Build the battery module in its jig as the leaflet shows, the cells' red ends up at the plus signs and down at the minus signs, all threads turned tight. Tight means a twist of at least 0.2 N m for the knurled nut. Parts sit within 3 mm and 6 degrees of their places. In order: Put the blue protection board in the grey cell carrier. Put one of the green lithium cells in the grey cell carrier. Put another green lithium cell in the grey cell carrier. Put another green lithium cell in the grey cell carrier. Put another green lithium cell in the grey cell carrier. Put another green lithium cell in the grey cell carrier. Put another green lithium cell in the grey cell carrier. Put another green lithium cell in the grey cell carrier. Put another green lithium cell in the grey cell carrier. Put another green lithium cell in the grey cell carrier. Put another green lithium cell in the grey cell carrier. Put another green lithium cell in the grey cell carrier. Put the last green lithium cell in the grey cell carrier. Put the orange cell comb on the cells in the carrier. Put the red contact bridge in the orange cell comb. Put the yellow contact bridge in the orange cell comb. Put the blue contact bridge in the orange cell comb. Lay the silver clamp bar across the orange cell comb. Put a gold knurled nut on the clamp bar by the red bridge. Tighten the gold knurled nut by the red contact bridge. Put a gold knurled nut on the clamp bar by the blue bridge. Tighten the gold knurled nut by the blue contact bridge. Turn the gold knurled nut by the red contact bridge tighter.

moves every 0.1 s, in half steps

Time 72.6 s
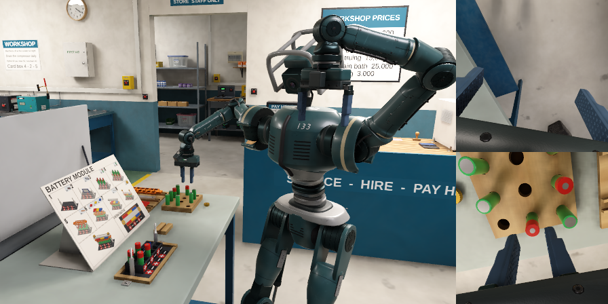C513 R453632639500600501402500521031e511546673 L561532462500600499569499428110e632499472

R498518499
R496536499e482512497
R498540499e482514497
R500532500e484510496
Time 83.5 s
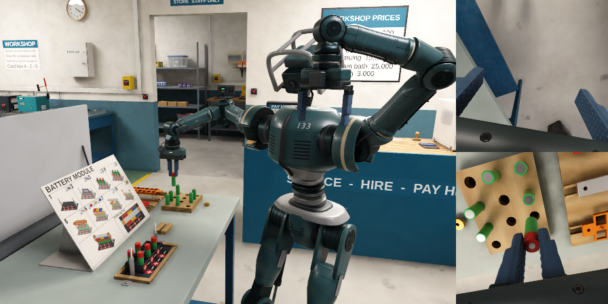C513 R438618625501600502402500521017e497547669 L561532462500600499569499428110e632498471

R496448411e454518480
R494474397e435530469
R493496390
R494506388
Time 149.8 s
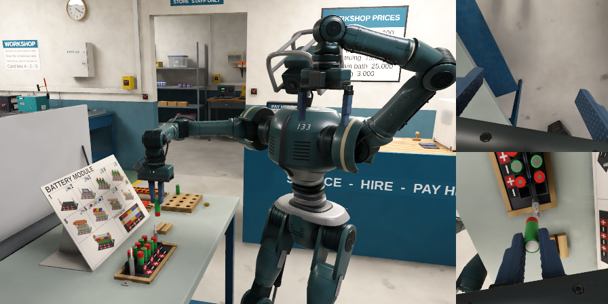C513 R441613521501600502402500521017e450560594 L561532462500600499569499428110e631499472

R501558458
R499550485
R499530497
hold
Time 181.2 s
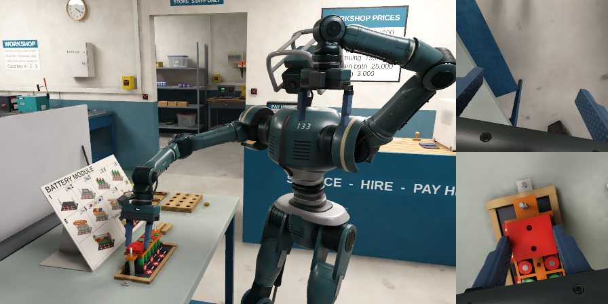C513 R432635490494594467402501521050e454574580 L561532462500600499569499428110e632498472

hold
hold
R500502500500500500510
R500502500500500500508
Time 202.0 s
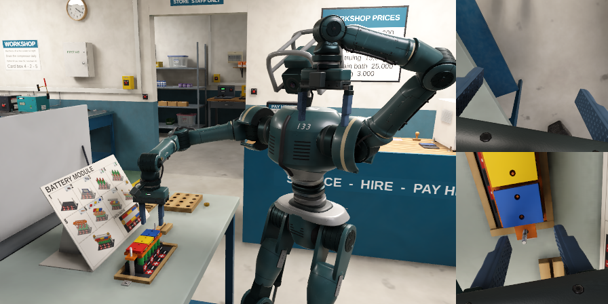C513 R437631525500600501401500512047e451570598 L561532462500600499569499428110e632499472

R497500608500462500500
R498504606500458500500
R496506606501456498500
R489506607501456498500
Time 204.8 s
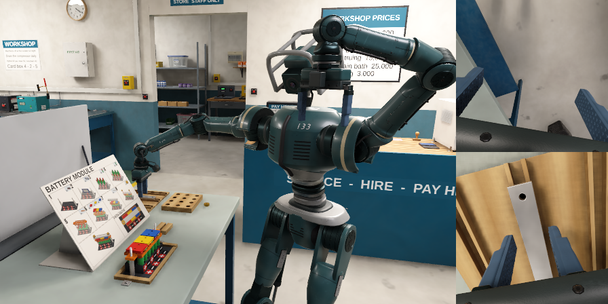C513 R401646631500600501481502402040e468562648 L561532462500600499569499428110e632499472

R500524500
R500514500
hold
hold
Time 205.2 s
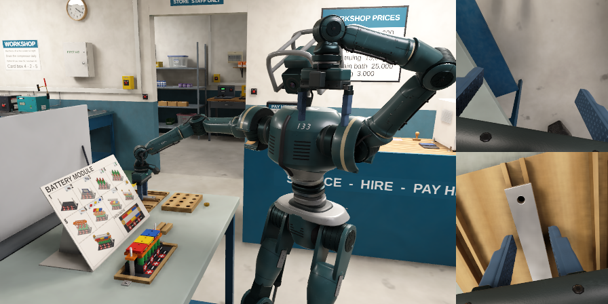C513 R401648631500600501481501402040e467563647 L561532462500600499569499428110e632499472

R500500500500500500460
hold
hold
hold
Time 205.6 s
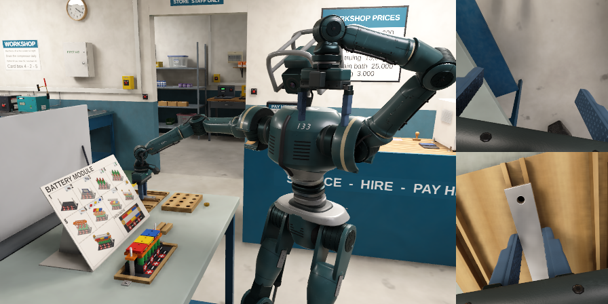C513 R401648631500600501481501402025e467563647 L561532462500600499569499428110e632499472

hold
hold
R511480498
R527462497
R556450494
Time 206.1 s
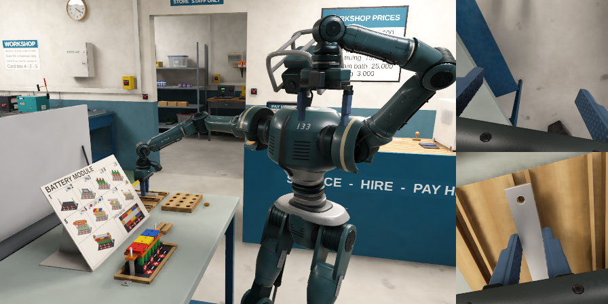C513 R405643630500600502481502402025e469560650 L560532462500600499569499428110e632499472

R582446488500502500500e557458558
R595448476500508500500e566464557
R594454461498516499500
R581462439498524499500
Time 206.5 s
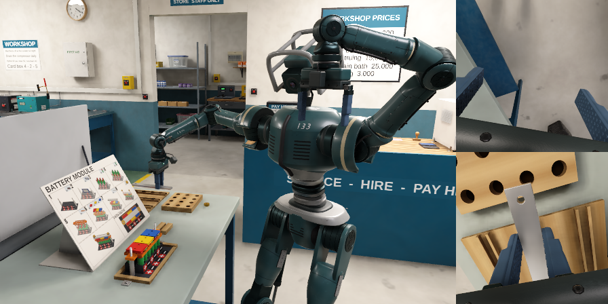C513 R424633624500600501473501404025e482552661 L561532462500600499569499428110e632498472

R565470420499532497500
R546476402501538498500
R530482394500538500500
R519486389498538499500
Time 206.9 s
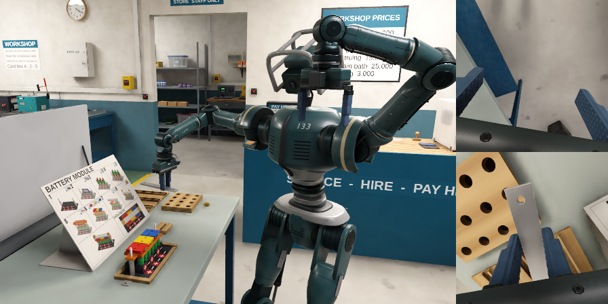C513 R433628603500600502448501414025e480553660 L561532462500600499569499428110e632498472

R509490392498538499500
R504492390499540502500
R500494389499540502500
R501494387498540499500
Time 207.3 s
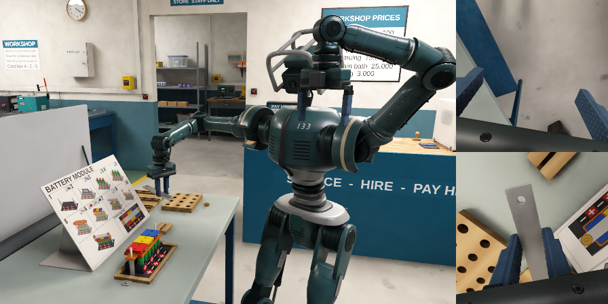C513 R434627579500600501426501433025e467560647 L561532462500600499569499428110e632498472

R499494390498538499500
R499494390499538502500e450524412
R498496388499538502500e454516407
R497494390500538500500e462518404
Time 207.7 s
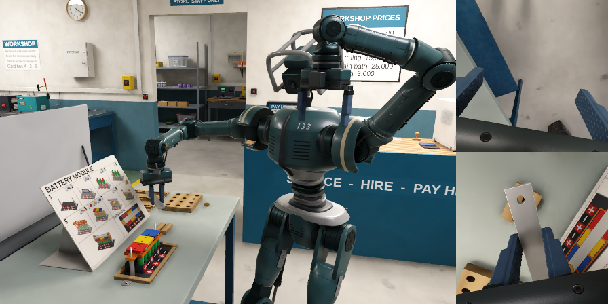C513 R433626555500600501410501456025e456565629 L561532462500600499569499428110e632499472

R499494390500538500500e468518398
R499496390500538500500
R499496390499538502500
R499494390499538502500
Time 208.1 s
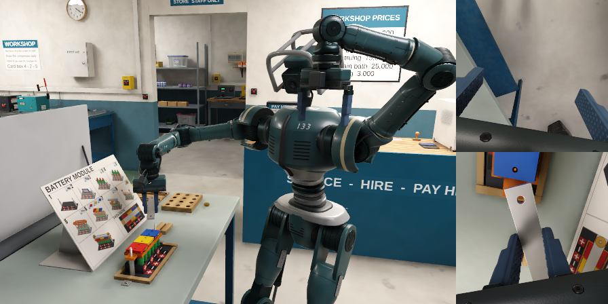C513 R433625531500600502401500484025e451569606 L561532462500600499569499428110e632498472

R499494390499538502500
R499494390500538500500
R497496390500536500500
R499500392499530502500
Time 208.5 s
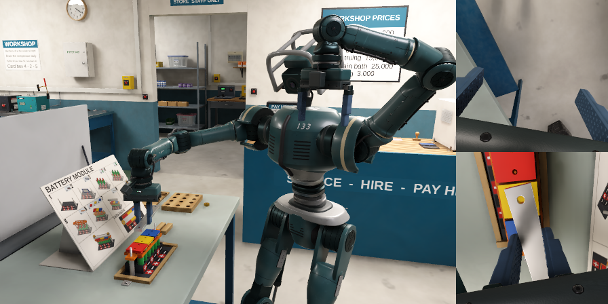C513 R433624507501600502401500511025e452570582 L561532462500600499569499428110e632498472

R499504397499524502500
R499512420499514502500
R498516450499506502500
R498512478
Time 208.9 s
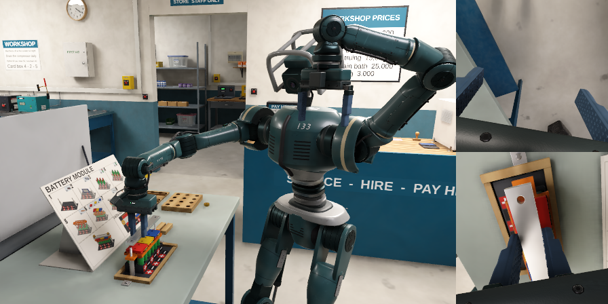C513 R433627492500600502402499521025e460569562 L561532462500600499569499428110e632498472

hold
hold
hold
R498506499
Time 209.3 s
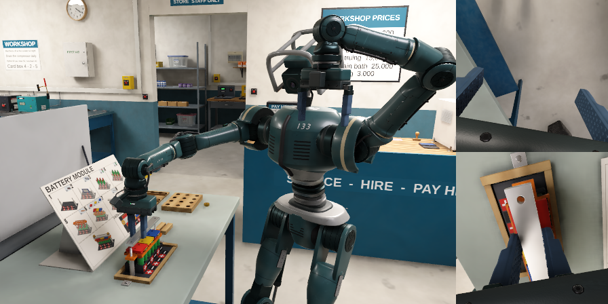C513 R433627492500600502402499520025e460569561 L561532462500600499569499428110e632498472

R497512501
R497516501
R497514501
R500508500
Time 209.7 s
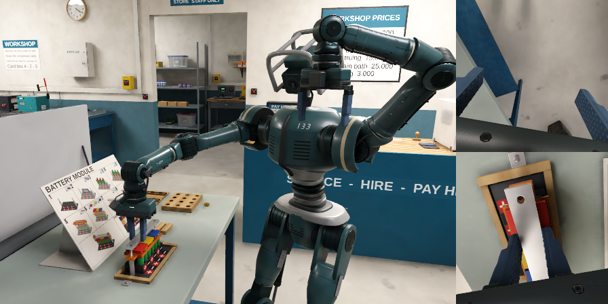C513 R432630492500600502402499520025e460570561 L561532462500600499569499428110e632498472

hold
hold
hold
R500506500
R500512500
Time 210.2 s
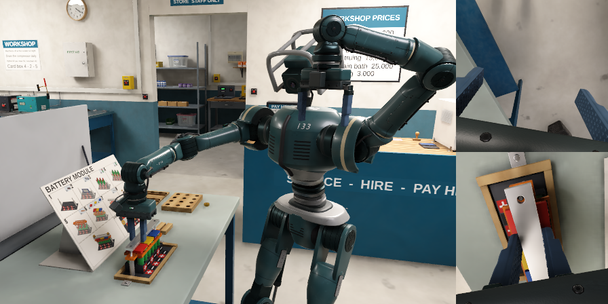C513 R432630492500600502402499520025e461571560 L561532462500600499569499428110e632499472

R500520500
R500522500
R499516502
hold
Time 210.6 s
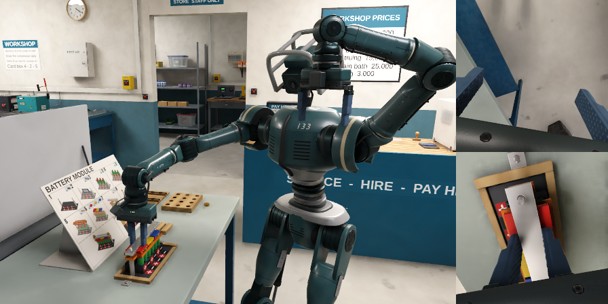C513 R432634492499600501402499520025e461572561 L561532462500600499569499428110e632499472

R499504502
hold
hold
hold
R499502502496500499500
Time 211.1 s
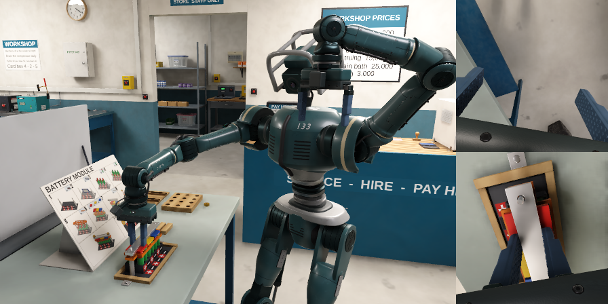C513 R432634492499600501402499520025e461572561 L561532462500600499569499428110e632499472

R499502502494500500511
R499502502496500500500
hold
hold
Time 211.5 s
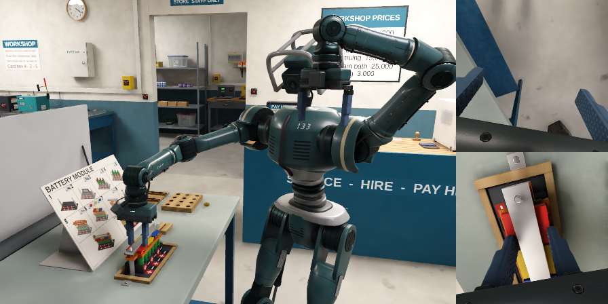C513 R432634493499600498402500521036e459573564 L561532462500600499569499428110e632499472

R501500498500500500500
hold
hold
R501484503
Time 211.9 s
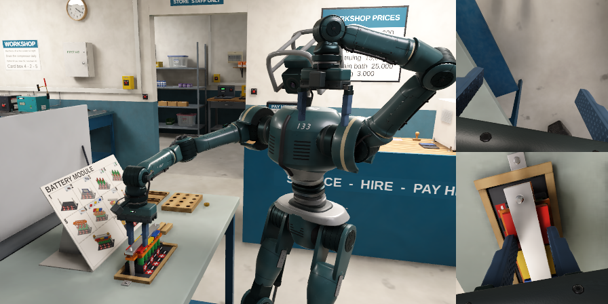C513 R432634492499600498402500521036e459573563 L561532462500600499569499428110e632499472

R501468509500502500500
R504464534500512500500
R508470563500524500500
R509474583500542500500
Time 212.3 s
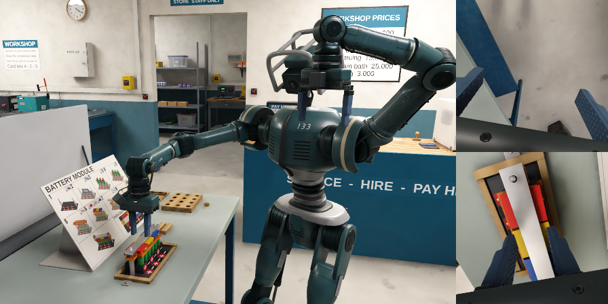C513 R433627499499600498404499529036e455571573 L561532462500600499569499428110e632499472

R510480592501558498500
R511486594501568498500
R512488592501570498500
R512488592501572498500
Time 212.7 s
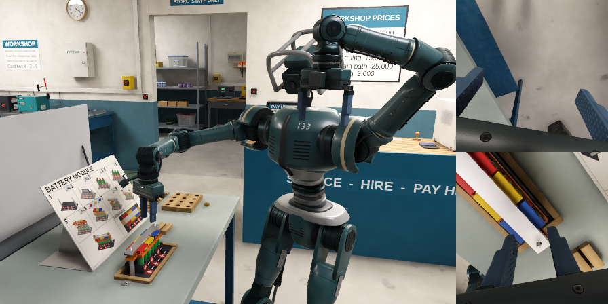C513 R435623519497600498428499569036e451571593 L561532462500600499569499428110e632499472

R513488595501572496500
R512488592500572496500
R512490590501572498500
R512488592501572498500
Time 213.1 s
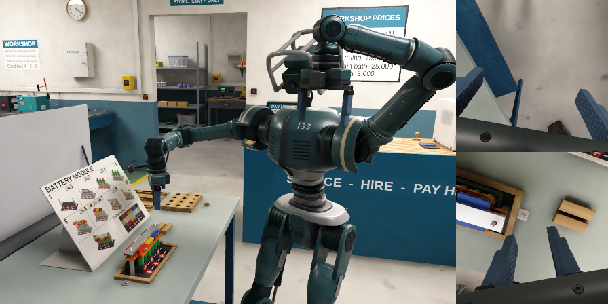C513 R438621539498600499473500596036e452570613 L561532462500600499569499428110e632499472

R512488592501572498500
R510488592501570498500
R512490592501572498500
R512488592499572497500
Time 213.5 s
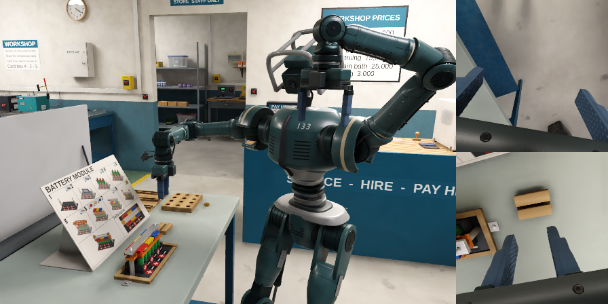C513 R441618559498600500526500597036e458566632 L561532462500600499569499428110e632499472

R512488590499570497500
R511488590499570497500
R511490590501572498500
R512490590501572498500
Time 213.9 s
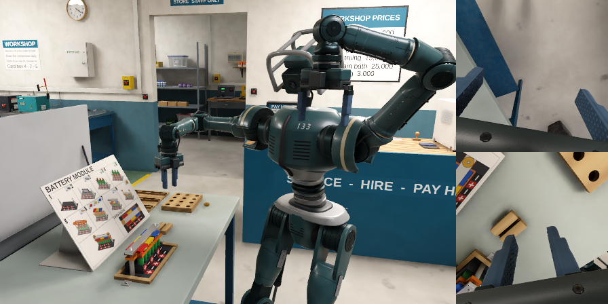C513 R443615578499600500571500570036e468559649 L561532462500600499569499428110e632499472

R512490590499570497500
R512494592499560497500e571460560
R512498592501550498500e574470554
R509506572500532500500e561476541
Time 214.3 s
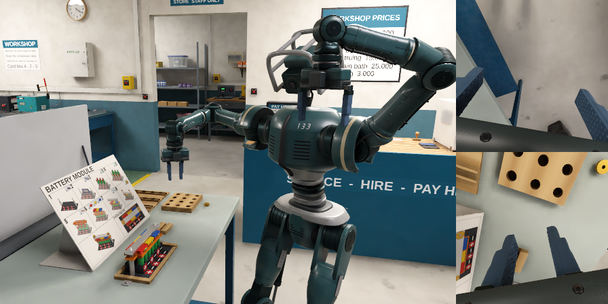C513 R446614598500600500595500531036e484550662 L561532462500600499569499428110e632498472

R505512547500516500500
R501510524
hold
hold
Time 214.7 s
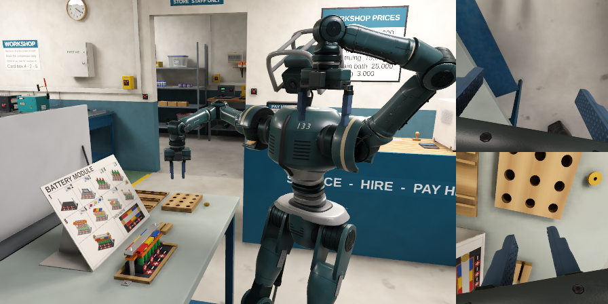C513 R447616605500600500597500524036e489548665 L561532462500600499569499428110e632498472

hold
B499500501
B495499506
B489498513
B483498521
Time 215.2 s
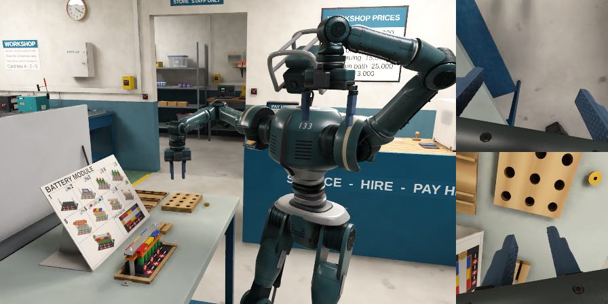C513 R447616604500600500596500527036e488548665 L565532464500600500571499430110e635498474

B478497527
B472496534
B467494541
B462493547
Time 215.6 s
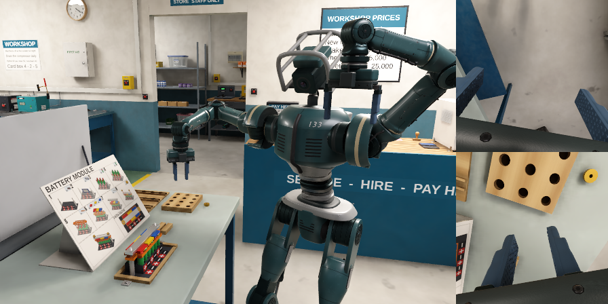C513 R451616600500600500593500537036e486548666 L584532474500600500579499438110e650498490

B458492552
B453492557
B450491562
B446490567
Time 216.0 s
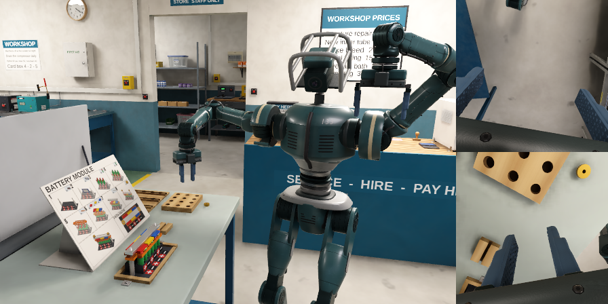C513 R459615595500600500585500553036e482548666 L612532494500600500588500453110e674498521

B443488571
B440488574
B437487577
B435487581
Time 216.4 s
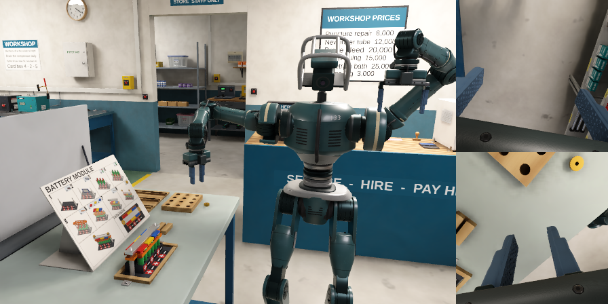C513 R470615590500600500571500571036e476548664 L642532527500600500597500474110e695498565

B433486583
B433486584
B431485585
B432485585
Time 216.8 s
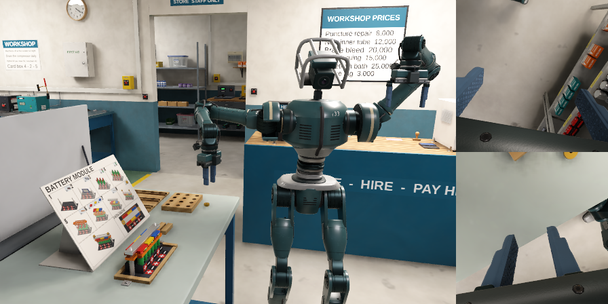C513 R483615589500600500551500586036e470548661 L665532571500600500600500500110e707498621

B432486584
B433486584
R500500500 B434486582
B436487579
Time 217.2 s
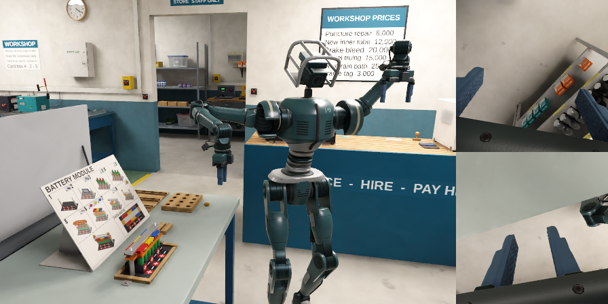C513 R496615590500600500528500596036e465548657 L676532618500600500597500524110e705498678

B438488577
B440488574
B444489570
B447489567
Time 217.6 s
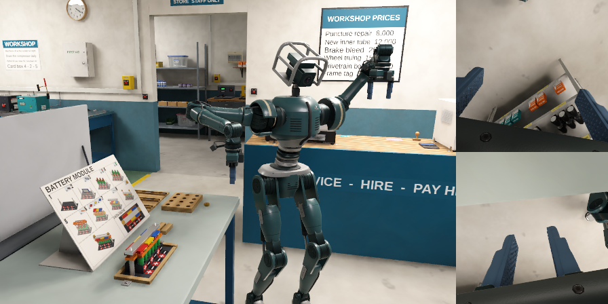C513 R506615594500600500506500600036e461548653 L676532661501600500589500545110e690498726

B451490561
B454492556
B459493550
B464494544
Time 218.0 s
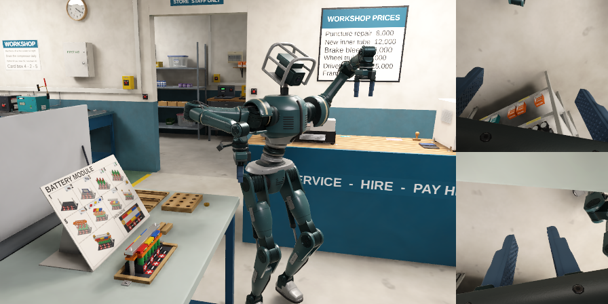C513 R513615598500600500489500599036e459548649 L670532692501600500581500559110e672498760

B469495538
B474496532
B480497525
B485498519
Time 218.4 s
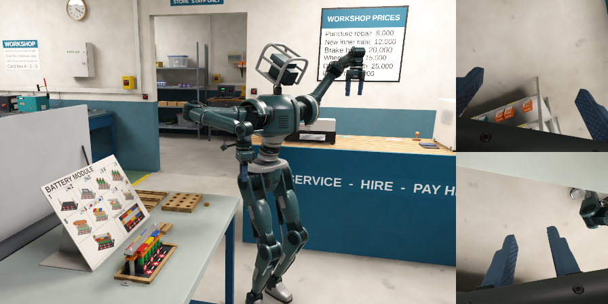C513 R517615601500600500480500598036e458548646 L664532708501600500575500566110e659498778

B491499512
B496499505
B497498501
B492494502
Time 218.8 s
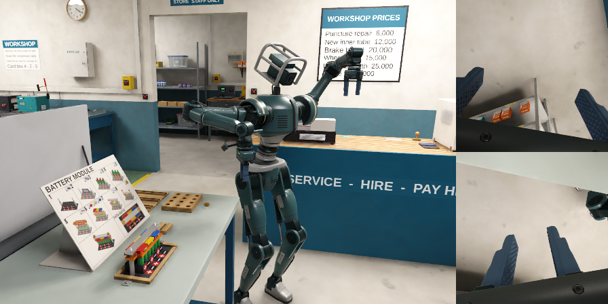C513 R517615601500600500479500598036e458548645 L663532711501600500574499567110e656498782

B486489504
B479484506
B474481508
B468477509
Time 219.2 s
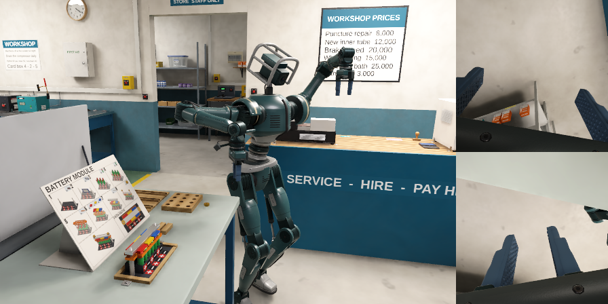C513 R508615603500600500477500597036e450548646 L652532715500600500573499569110e645498786

B464473510
B461470512
B458468513
B454465514
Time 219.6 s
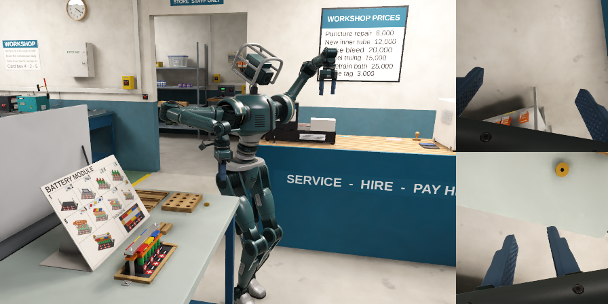C513 R491615605500600500473500596036e432548646 L631532722501600500570499571110e623498792

B452463514
B450462515
B450462515
B450462515
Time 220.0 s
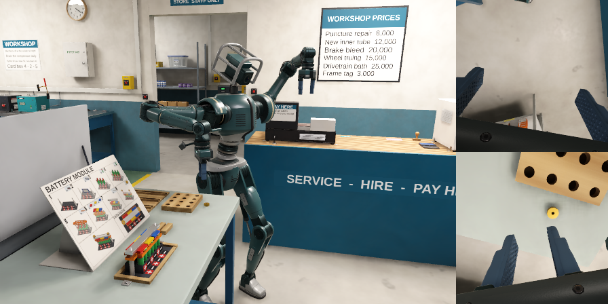C513 R470615607500600500469500595036e409548645 L604532731501600500567499574110e593498800

B450462515
B451462515
B453464514
B455466513
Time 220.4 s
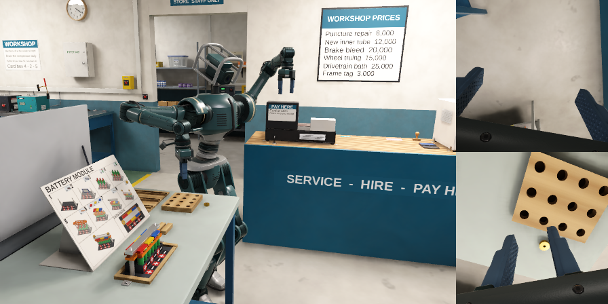C513 R449615607500600500465500594036e387548643 L577532737501600500564499577110e563498806

B459469512
B462471511
B467475510
B472479509
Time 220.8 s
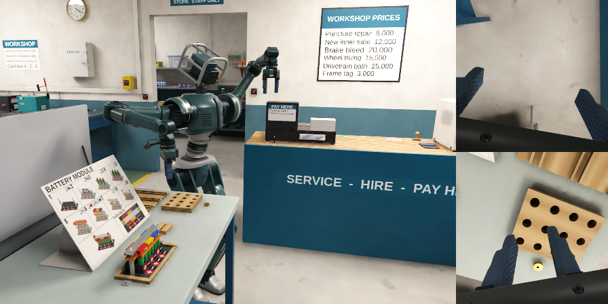C513 R433615608500600500462500593036e369548641 L558532741501600500561499579110e540498810

B477483507
B482487505
B488491503
B494495502
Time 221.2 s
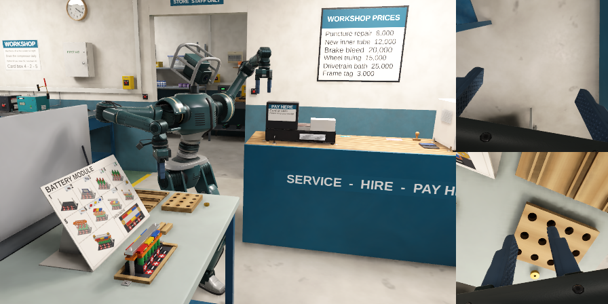C513 R427615607500600500461500592036e361548640 L549532743501600500560499580110e529498811

hold
hold
hold
hold
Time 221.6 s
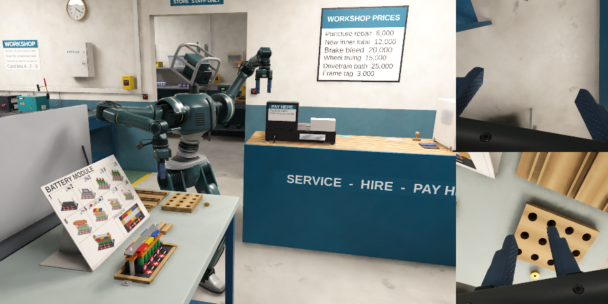C513 R427615607500600500461500592036e360548639 L549532743501600500560499580110e529498812

R497502501500500500506
R483508511500498500500
R464514521500494500500
R440524533500488500500
